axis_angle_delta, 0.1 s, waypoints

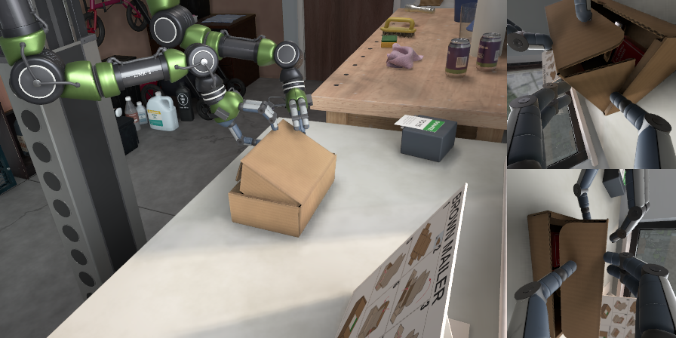R 479 43 150, 81 17 -56, 55 11 83, 41, tips 0 -31 144, 12 25 142, -12 30 146. L 547 108 125, 41 -83 -39, -6 40 -92, 56, tips 0 36 145, 12 -37 147, -12 -38 147. Base. Camera 884 -858 607, -39 78 -49, 91 40 -8

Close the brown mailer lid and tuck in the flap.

right position: 0.8 0.1 -0.7; rotation: -0.21 0.84 -0.51 1.2; gripper: 2.4; thumb: 0.0 0.7 -0.1; index: 0.0 0.1 0.3; middle: 0.0 -0.5 -0.1
left position: -0.6 -0.2 -1.4; rotation: -0.36 0.92 -0.13 1.7; gripper: 9.3; thumb: 0.0 3.5 -0.4; index: 0.0 -0.1 0.0; middle: 0.0 0.0 0.0
base: 0.0 0.0 0.0
